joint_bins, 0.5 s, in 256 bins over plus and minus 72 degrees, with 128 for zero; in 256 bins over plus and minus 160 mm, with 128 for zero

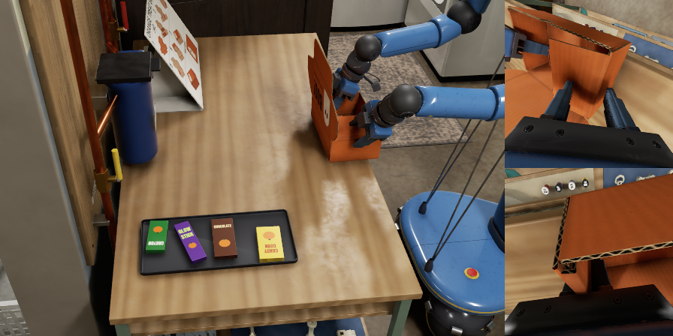R joints -15 9 79 -6 -64 14, 573 -109 801, 42 1 -91, -3 100 0, 13. L joints 1 8 89 32 -81 5, 547 105 867, 27 -52 -81, -2 83 -55, 51. Torso joints 734. Base. Camera 992 1334 1822, -10 -76 -65, -99 12 1

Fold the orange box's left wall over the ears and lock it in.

128 128 128 128 128 128 11 102 132 127 73 124 148 140 128 128 128 128
